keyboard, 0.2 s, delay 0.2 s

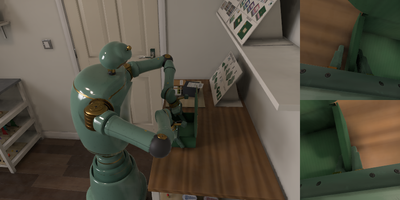R 120 826 896, 47 88 -7, -15 0 -99, 9. L 164 819 1124, 47 88 -6, -15 1 -99, 30. Base. Camera 845, -4 51 86, 100 7 0

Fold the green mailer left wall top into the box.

R> x9 L> a15 r33 w13 i1 e2 j1 z9
